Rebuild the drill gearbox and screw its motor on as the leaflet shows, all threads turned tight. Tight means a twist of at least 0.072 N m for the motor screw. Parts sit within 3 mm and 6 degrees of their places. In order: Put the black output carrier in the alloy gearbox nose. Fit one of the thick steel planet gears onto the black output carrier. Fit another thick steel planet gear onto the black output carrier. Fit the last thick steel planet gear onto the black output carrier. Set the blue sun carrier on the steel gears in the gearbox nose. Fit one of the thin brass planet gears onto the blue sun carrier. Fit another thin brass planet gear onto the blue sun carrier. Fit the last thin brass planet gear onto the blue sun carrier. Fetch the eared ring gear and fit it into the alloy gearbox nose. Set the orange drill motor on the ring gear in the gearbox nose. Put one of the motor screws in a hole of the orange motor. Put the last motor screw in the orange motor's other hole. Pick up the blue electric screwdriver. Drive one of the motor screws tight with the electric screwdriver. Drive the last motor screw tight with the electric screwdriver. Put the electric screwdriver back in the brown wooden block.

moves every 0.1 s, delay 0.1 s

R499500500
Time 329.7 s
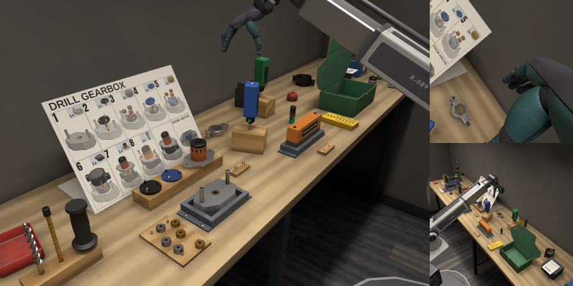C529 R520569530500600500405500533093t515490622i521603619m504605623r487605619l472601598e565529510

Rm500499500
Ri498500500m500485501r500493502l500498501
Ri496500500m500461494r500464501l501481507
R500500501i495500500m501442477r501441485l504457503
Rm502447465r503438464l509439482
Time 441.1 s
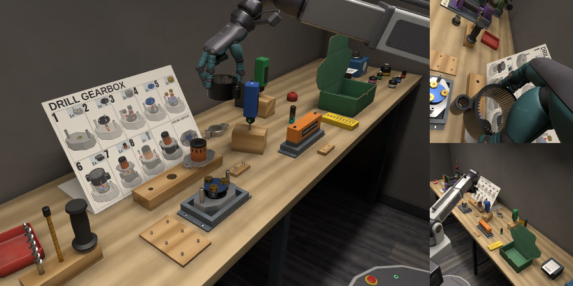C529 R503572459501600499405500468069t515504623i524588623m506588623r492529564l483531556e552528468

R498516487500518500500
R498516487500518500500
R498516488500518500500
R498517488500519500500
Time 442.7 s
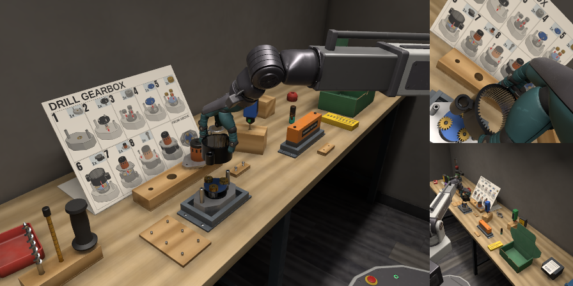C529 R499604436498600498429501571069t515504623i524588623m506588623r492529564l483531556e547554425

R497518490500518499500
R498517490499517499500
R499515493499513500500
R499511496500509500500
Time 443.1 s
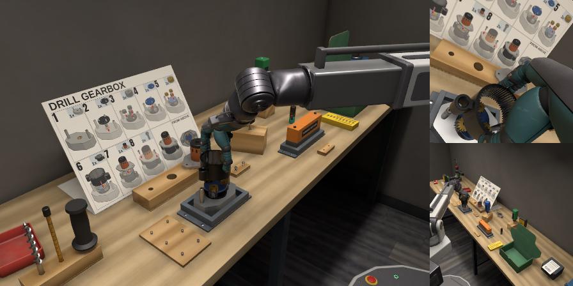C529 R498611432498600498447501585069t515504623i524588623m506588623r492529564l483531556e542560418

R499506498
R500501500
hold
hold
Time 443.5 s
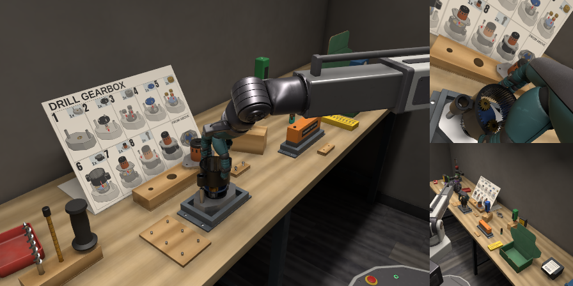C529 R498614431498600498452501588069t515504623i524588623m506588623r492529564l483531556e540563416

R500499501
R500501501500501499500
R500503502
R500504502
R500504502
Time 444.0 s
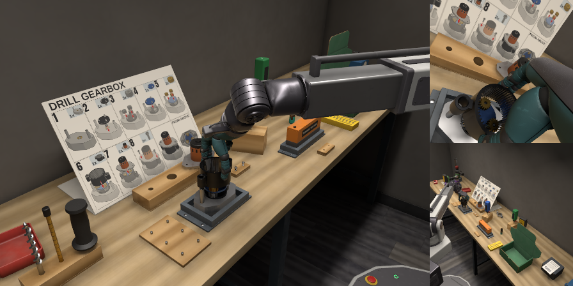C529 R498615432499600498453501588069t515504623i524588623m506588623r492529564l483531556e540564415

R500504501
R500504501
R500504501
R500504501
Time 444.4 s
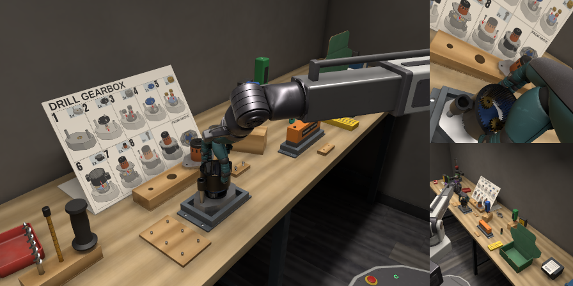C529 R498618432499600498453501588069t515504623i524588623m506588623r492529564l483531556e540566416

R500504501
R500504501
R500504501
R500504501
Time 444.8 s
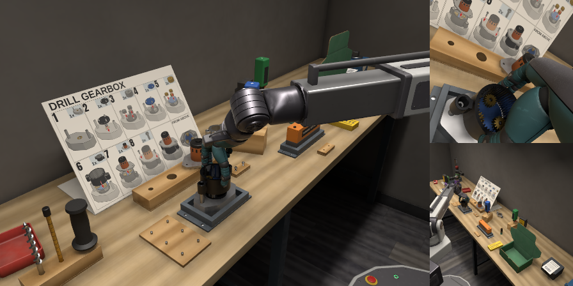C529 R498620432499600498453501588069t515504623i524588623m506588623r492529564l483531556e540568416

R500504501
R500504501
R500504501
R500504501
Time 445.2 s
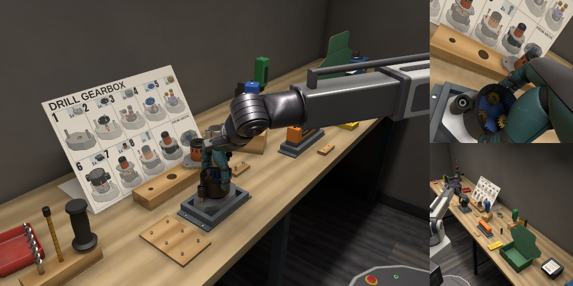C529 R498623432499600498453501588069t515504623i524588623m506588623r492529564l483531556e540570416

R500504501
R500504501
R500503501
hold
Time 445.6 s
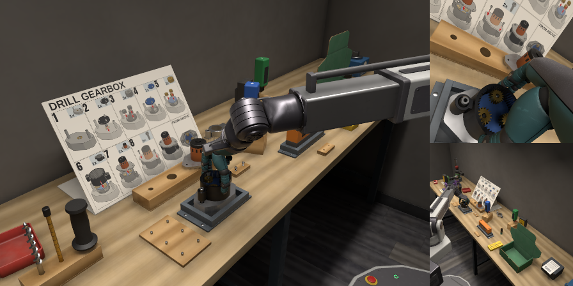C529 R498625432499600498453501588069t515504623i524588623m506588623r492529564l483531556e540572416

hold
R500500501t501520498i499492501m500491499r500500499
Rt500502500i500499500m500499500r500500499
Rt500499500i500501500m500501500r499500500
Rr499500500
Rt500499500i500501500m500501500r500500499
Rm500501500r500500499
Rt500496500i500504499m500505500
Rt500494499i499509498m500508500r500500504l500500506
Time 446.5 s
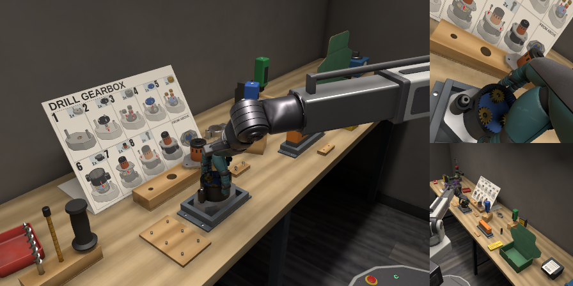C529 R498625432499600498453501588076t515500623i524592622m506591623r492529564l483531556e540572416

Rt500495499i499510497r499501509l500499507
Rt500498500i499505499l499501507
Rl499500504
Rt500501500i500498501r500501503l500500505
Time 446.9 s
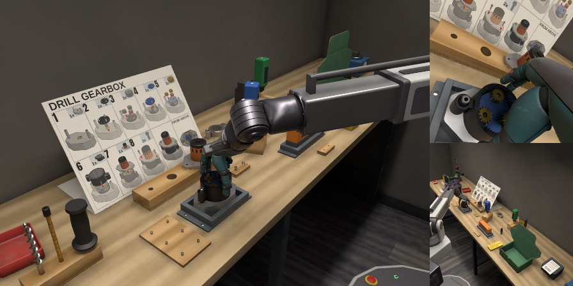C529 R498625432499600498453501588088t515496622i523600620m506598623r492529572l483531563e540572416

R500495501i500498501r500502505l500501507
R500485501r500501503l500501502
R498477506500498500500r500501503l500501502
R496473517500495499500l500501502
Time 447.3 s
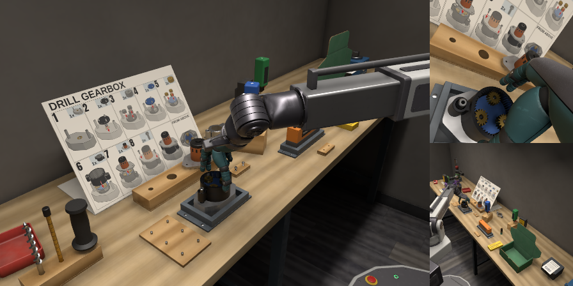C529 R498621432499600498452501588086t515497622i523598621m506598623r492531577l482532568e540570416

R492476529500492499500t500503500i500497501m500498500l500501503
R489484540501490500500t500506500i500494502m500495500
R487491547501489500500t500509500i500491502m500491500
R487497549501489500500t500511500i500490502m500489500
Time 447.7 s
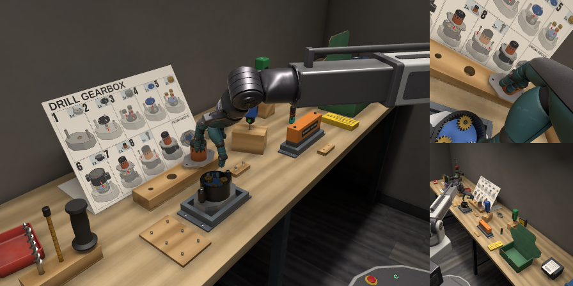C529 R495612445500600499442501581079t515500622i523594622m506595623r492531578l482532570e539562426

R487500546501490501500t500506501i500497501m500498500r500500499
R488501542501491501500t500498500m500500499
R490502537500492500500t500499500i500499500m500499500
R492504531500493500500t500501500m500496500
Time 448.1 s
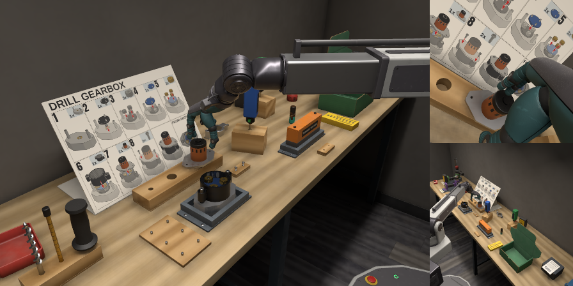C529 R489612464501600500430501572068t515506622i523589623m506590623r492531578l482533570e536561445

R494506524501495500500t500503500i500497500
R496507516501497500500t500506499i500498500m500497499
R498506509500498501500t501518498i500492501m500491499r500499496l501499498
Rt500501500i500499500m500499500r499500500l500500501
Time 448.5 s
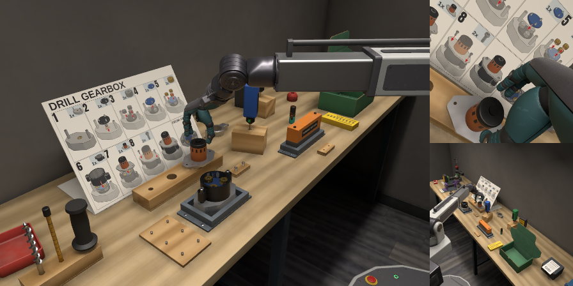C529 R487615473500600500425500566056t515513622i523584623m506584622r492531577l482532570e535564456

R500500502500500500500t500502500i500498500m500498500r499500500l500500501
Rt499492500i500503499m500504500
hold
R500504501t500496500
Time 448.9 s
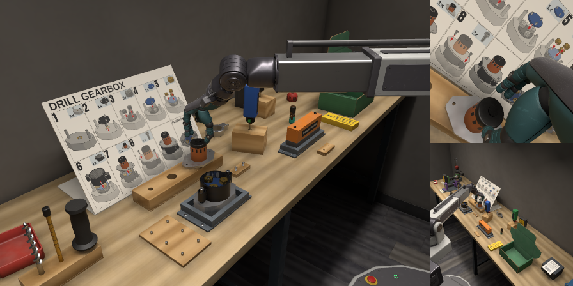C529 R487615473500600500425500566055t515513622i523583623m506583623r491531578l481532570e535564456

R500512501
R500517502t500501500i500496500m500497500
R500516502t500504500i500493500m500495500
R500511501
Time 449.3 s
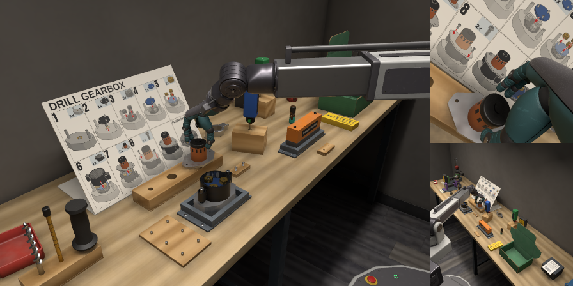C529 R487621473501600500425500566057t515511622i523583623m506583623r491531578l481532570e535568456

R500505501t500504500i500494500m500495500
Ri500495500m500496500
Rt500502500i500495500m500496500
Rt500502500i500501500m500496500
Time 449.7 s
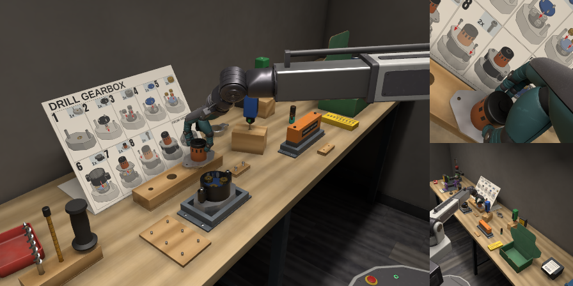C529 R487623473500600500425500566047t515515622i524576623m506577623r491531578l481532570e535570456

Rt500503500i500501500m500496500
Rt500504500m500499500
Rt500510499i500494500m500495499r500500499l501500499
Rt502523494i499487499m500488497r501499496l501499497
Rt503535488i498480497m500481494l502499496
Rr500499496
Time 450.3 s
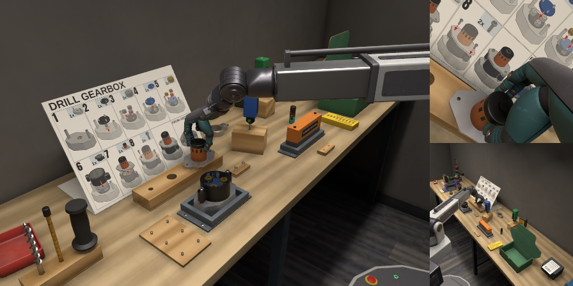C529 R487623473500600500425500566042t515518622i524575623m506575623r491531577l482532569e535570456

Rt503536486i498480495m499480493r500499496l502500496
Rt503534488i498481496m499481494r500499496l502500496
Rt503526493i499486498m500485496r500499496
Rr500499496l501499496
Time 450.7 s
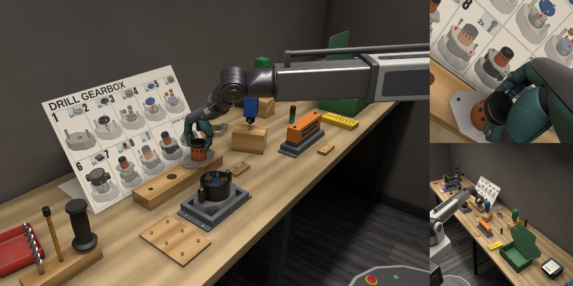C529 R487623473500600500425500566040t515519622i524574623m505574623r492530573l483531564e535570456

R500496501t503526492r500499496l500499496
R500488501r500499496
R501476498t503528491i498485497m499484495r500499496l500500498
R503464492t503532489i497483496m499483494r500500496l500501498
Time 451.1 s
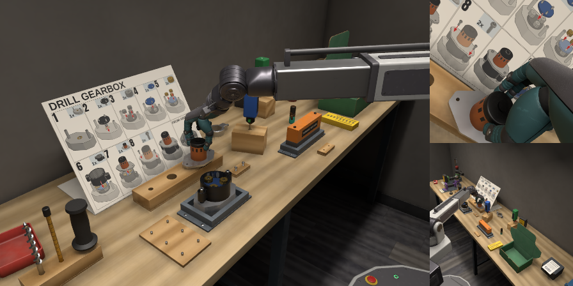C529 R487621473501600500425500566041t515518622i525574623m507574623r492529569l483530559e535569456

R506460481t504535487i497481496m499481493
R510466466t504537486i497480496m500480493r500500497
R513477455r500500497
R514489450
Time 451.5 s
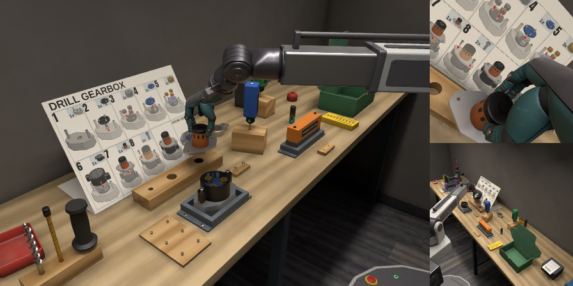C529 R490605462500600500425500566040t515519622i524574623m506574623r492528565l483531557e539555444

R514495451
R513499453
R512502459
R510504465
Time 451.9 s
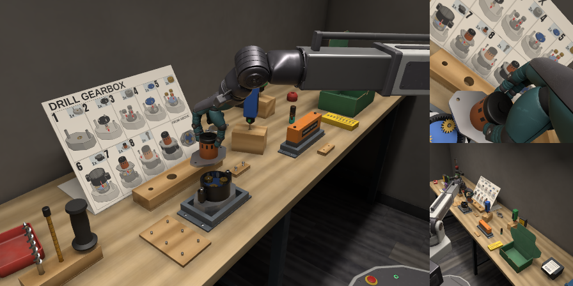C529 R495604443500600501425500566040t515519622i524574623m507574623r492528564l483531557e543554430

R507506476
R504509487
R502508495
R500504499
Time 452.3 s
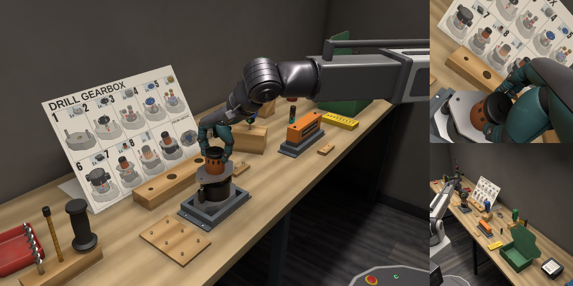C529 R499607432500600501425500566040t515519622i524574623m507574623r492528564l483531557e546557421

hold
hold
hold
R500499502
R500501502499501500500
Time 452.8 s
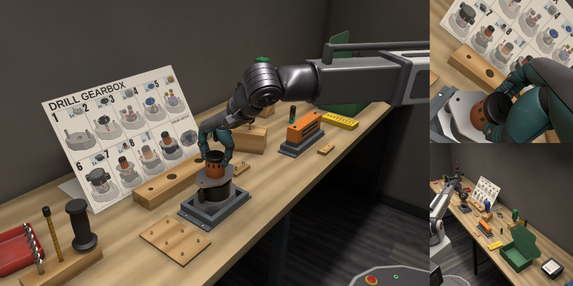C529 R499609431500600500425500566040t515519622i524574623m507574623r492528564l483531557e546558421

R499503502499502499500
R499504502500502499500
R500504502
R500503501
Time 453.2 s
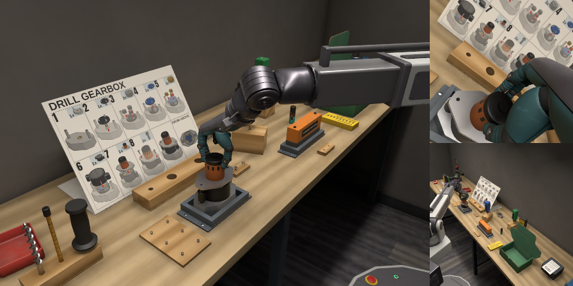C529 R498611432501600500427501568040t515519622i524574623m507574623r492528564l483531557e545560421

hold
R500499501
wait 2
R500500501t502520495i499490499m499490497r500500499
Rt501500500i500501500m500499500r500500499
Rt500499500m500501500r499500500
Rr499500500
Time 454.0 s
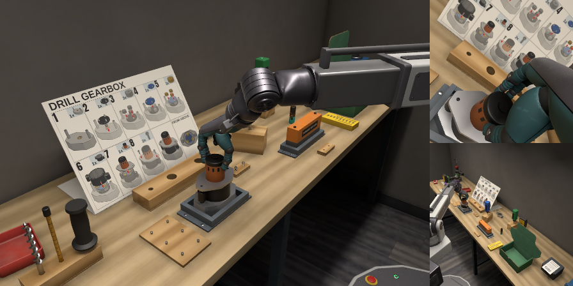C529 R498611432501600500427501568043t516517622i524575623m506575623r492528564l483531557e545561421

Rt500500499i499500500m500501500r500500499
Rt500499500i500501500r500500499
Rt500496500i500505500m500505500r501500500l500500501
Rt500493500i500508500m500509500r500501505l500500502
Rt500495500l500500509
Rt500498500m500504500l500499508
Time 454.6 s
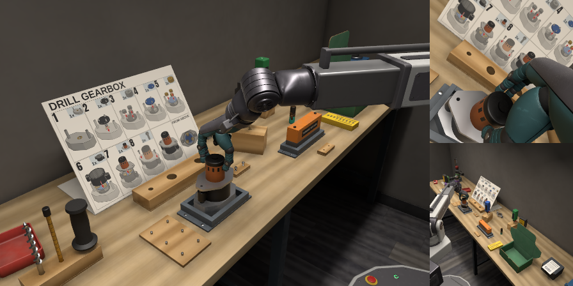C529 R498612432501600500427501568052t515513622i524580623m506580623r493528566l483531557e545561421

Ri500501500r499502508l500501509
Rt500501500
R500495501r499502506l500502505
R500486501
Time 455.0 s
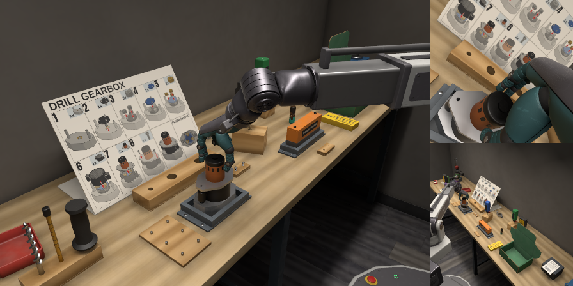C529 R498611432501600500427501568058t515511622i524584623m506584623r492531576l482531567e545560421

R500479501l500501502
R499478501l500501502
R500483501
R500491502
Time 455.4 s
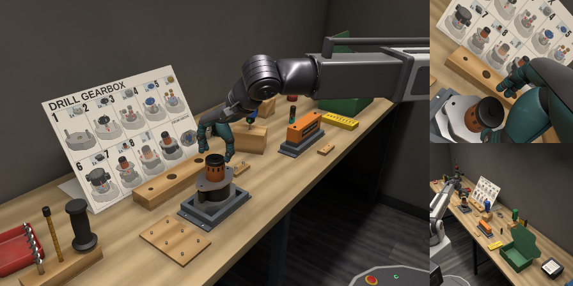C529 R498603432501600500427501568058t515511622i524584623m506584623r491532578l482532570e545553421

hold
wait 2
Ri500501500m500499499
Rt500495500i498506499m499489497
Rt499488501i495513498m498470487
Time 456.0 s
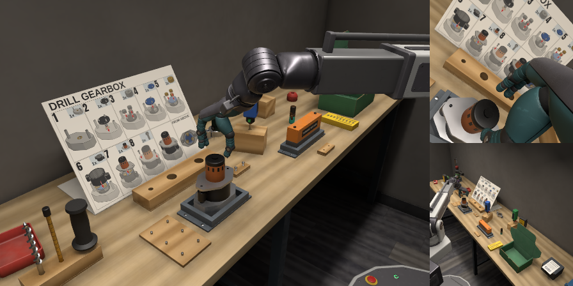C529 R499602432501600500427501568058t515511622i524584623m506584623r491532578l482533570e545552421

Rt500482500i495517496m499459473
Rt500483499i494514496m501467471
Rm501482481
Rm501494492
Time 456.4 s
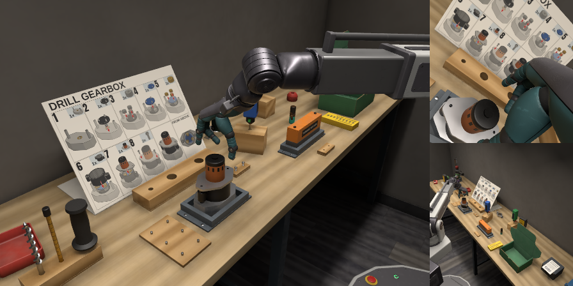C529 R499602432501600500427501568063t515495623i518600620m505545600r491532578l482533570e545552421

Rt500499500m501496493
hold
R501500505t500505500i500497501m500498495
R505501513501500499500t500509500i499494502
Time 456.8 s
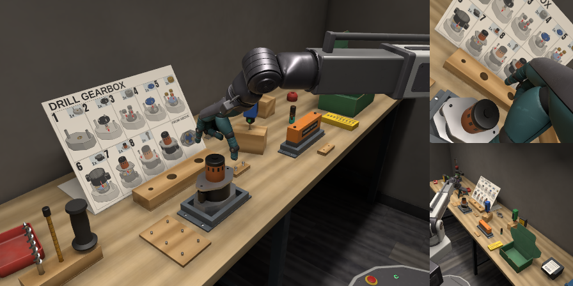C529 R499602432501600500427501568065t515490622i516603619m506537588r491532578l482533570e545552421

R509505523502500498500t500511500i499491502
R513512531504499497500t500511500i499490502
R515518537505499496500t500511500i500491502
R517522540505499495500t500511500i500495501
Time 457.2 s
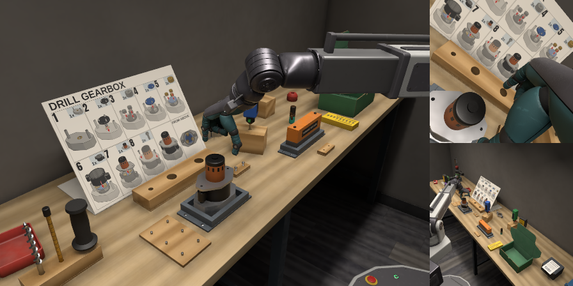C529 R502604440504600503426501567049t515501622i515595621m506536587r491532578l482533570e548555427

R517525541506499495500t500510500i500495501
R517529540506500495500t500507500i500494501
R514531534505500495500t500505500i500491501
R512533528505499496500t500504500i500489501
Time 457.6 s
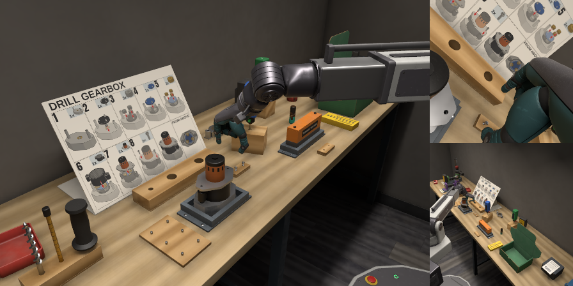C529 R511617459512599512426501567033t515514622i515586623m506536587r491532578l482533570e553567440

R508532521505499497500t500504500i500488500
R505529514504500497500t500504500i500489500
R502524508503500497500t500505500i500494500
R501518504t500506500i500494500
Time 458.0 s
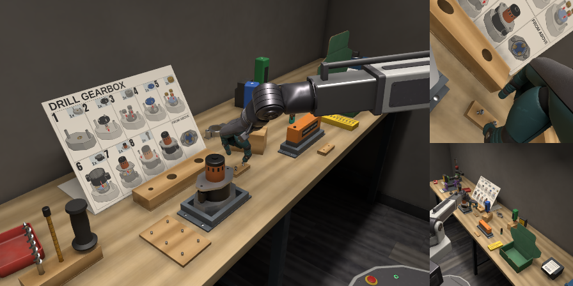C529 R514629467516597518425500566022t515518622i515574623m506536587r491532578l482533570e554576443

R501512502t500506500i500493500
Rt500507500i500493499
hold
Rt500504500
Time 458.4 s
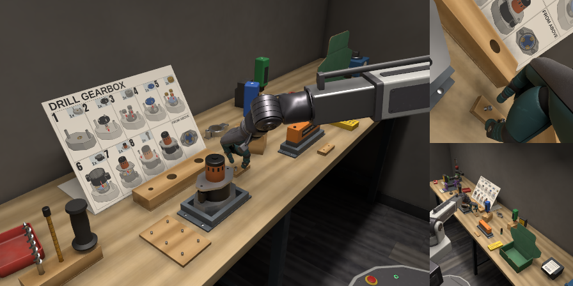C529 R515634468517597519425500566012t515525622i515566623m506536587r491532578l482533570e554581443

Rt500504500
Rt500504500i500501500
hold
hold
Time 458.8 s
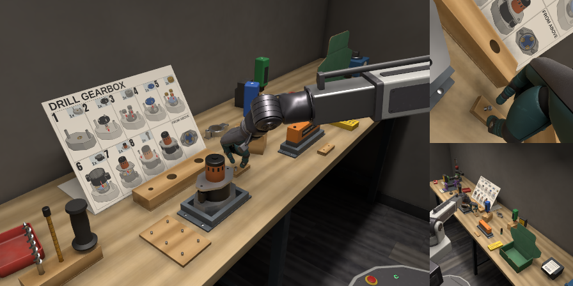C529 R515634468517597519425501566006t515530622i516564622m506536587r491532578l482533570e554580443

Ri500501501
Rt500505498l501500500
Rt502516494i502489497m500499497r500499496l501499498
Rt500499500i500501500m500500501r500499500l501500501
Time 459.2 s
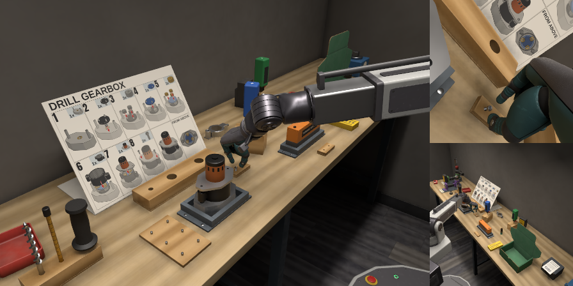C529 R515634468517597519425501566003t515533621i516565623m506536587r491532578l482532570e554580443

Rt500496501i500501500m500500501l500500501
Rt500502499i500496499m500500499r500500499l501500500
Rt502517493i503481495m500498496r500499496l501499497
Rt503524489i504475492l502499496
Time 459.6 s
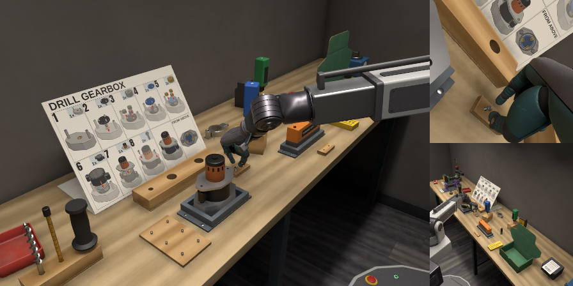C529 R515634468517597519425501566000t516537620i516560622m506536586r491531577l482532569e554580443

Rt499491503i498512502m500501502r500500501l500501502
Ri498511502
Rt498492504i499506501l500501502
R500502501t499494502i499502501l500501502
